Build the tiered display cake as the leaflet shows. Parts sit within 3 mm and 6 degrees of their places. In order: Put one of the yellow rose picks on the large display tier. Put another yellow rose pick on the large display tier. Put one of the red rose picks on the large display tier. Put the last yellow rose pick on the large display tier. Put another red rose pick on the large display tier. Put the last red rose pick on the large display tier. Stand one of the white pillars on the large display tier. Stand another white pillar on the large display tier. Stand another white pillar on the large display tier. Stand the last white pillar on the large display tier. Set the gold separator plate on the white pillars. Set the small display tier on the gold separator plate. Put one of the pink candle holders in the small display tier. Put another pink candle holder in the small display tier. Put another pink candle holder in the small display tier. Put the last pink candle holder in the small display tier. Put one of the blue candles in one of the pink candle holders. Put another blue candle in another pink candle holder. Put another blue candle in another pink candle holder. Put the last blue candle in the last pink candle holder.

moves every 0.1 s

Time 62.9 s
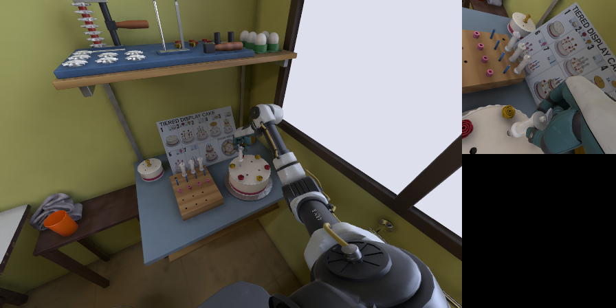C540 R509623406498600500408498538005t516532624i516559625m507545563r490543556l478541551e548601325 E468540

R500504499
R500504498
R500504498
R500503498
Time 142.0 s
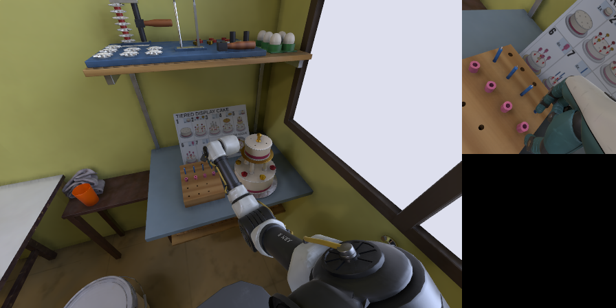C540 R475649402499600501439498579020t514522624i515572625m506544574r490540566l479539560e517617310 E468540

R499515500
R500505499500500500500
hold
hold
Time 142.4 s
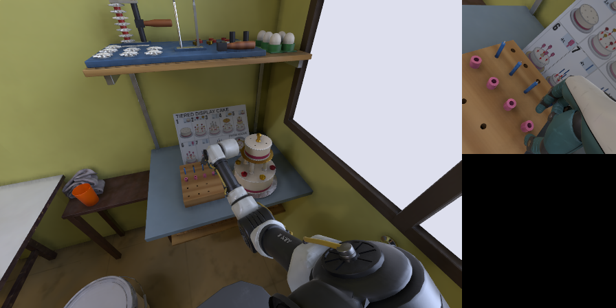C540 R475652403498600501439498579020t514522624i515572625m506544574r490540566l479539560e517617310 E468540

R501506499t501505500i500495500
R501513499
R501513499i500495500
R499507499501500500500t500504500i500495500
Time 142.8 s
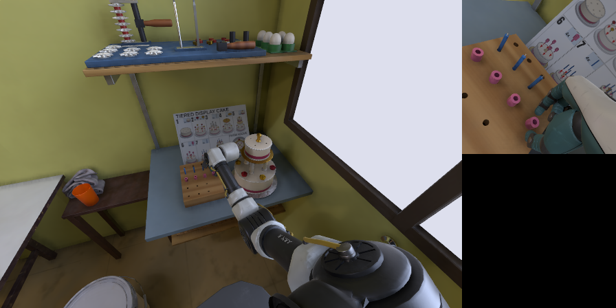C540 R475657403499600501439498579013t515527624i515567625m506544574r490540566l479539560e517618309 E468540

R499502499i500495500
Rt500503500i500495500
Rt500504500i500495500
Ri501495500
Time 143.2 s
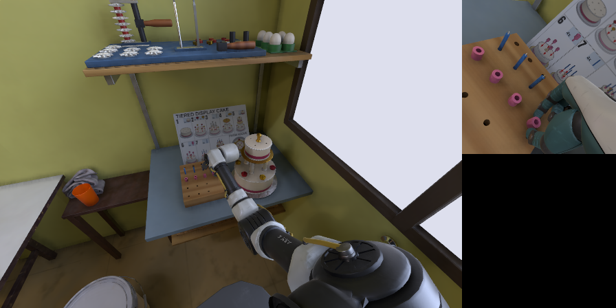C540 R475657403499600502439498579006t515531624i515561626m506544574r490540566l479539560e517618309 E468540

Rt500504500i501495500
Rt500502500
Rt500504499i500496499m500500499l500500499
Rt501508498i501492497m500500497r500500497l500500498
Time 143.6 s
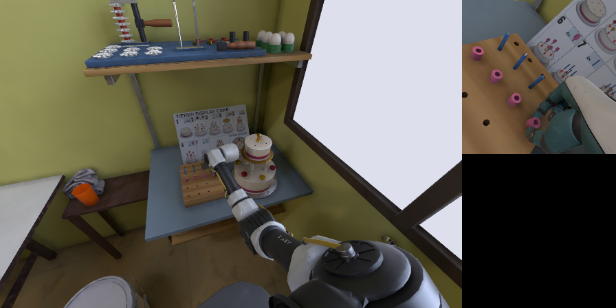C540 R475657403499600502439498579004t515532624i516559626m506544574r490540566l479539559e517618309 E468540

Rt501511496i502489495l501500497
R500497498i502490496m500500497r500500497
R500488498t501512496i502489496m500500497r500500497l501501497
R500478499t501512497m500500497
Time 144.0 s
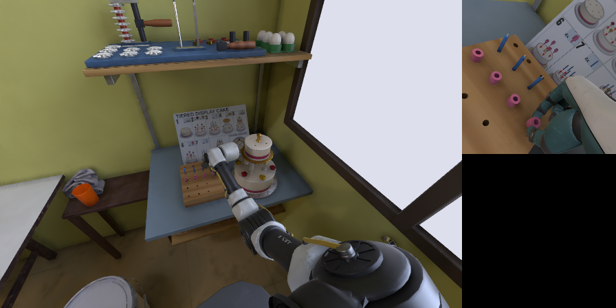C540 R475655403498600502439498579003t515533624i516558625m506544570r491540562l479540556e517618309 E468540

R501463500m500500497r500500497l500500498
R504451500m500500497r499500497l500500498
R513444503
R524443505m500500497r500501497l500501498
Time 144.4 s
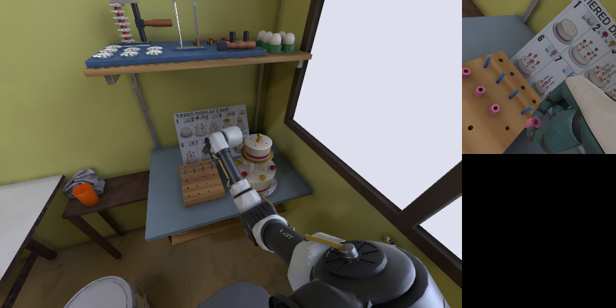C540 R478638404499600502439497579003t515533624i517558625m506544567r490540559l479540554e519615313 E468540

R532444508
R537446509m500500497l500501498
R539449510
R540450511m500501498r499501499l500501499
